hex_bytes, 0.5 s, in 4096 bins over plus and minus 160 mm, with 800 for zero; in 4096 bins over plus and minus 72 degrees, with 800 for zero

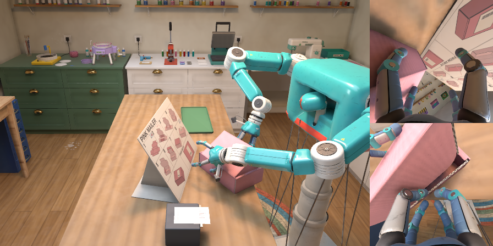R 264 689 1173, -37 88 -29, 72 47 52, 22, tips 0 -19 123, 17 0 123, 0 17 123, -17 0 123. L 91 678 1086, -52 48 71, -73 17 -66, 106, tips 0 66 123, 66 0 123, 0 -54 125, -66 0 123. Base. Camera 773, 0 43 90, 100 -1 0

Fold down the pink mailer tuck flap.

7917E27C67C18017F9C5680080F80980080080080080080080080080080080080080080080017380080080080080080080076B7E2800800800800800800
